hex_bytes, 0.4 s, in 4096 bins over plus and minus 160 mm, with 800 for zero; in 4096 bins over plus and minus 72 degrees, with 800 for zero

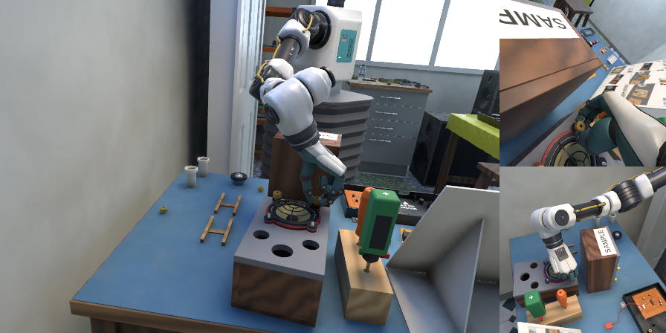R 164 318 650, -7 100 -1, 99 7 10, 8, tips 14 36 123, 23 61 125, 5 57 123, -10 41 62, -21 40 56. Base. Camera 456, 2 36 93, 100 -7 0

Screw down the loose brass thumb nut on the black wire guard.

81C8027F980B853C09FFF80E8947A47EF79C7D08007CB7EA80080F7E77FD8017E1800800800
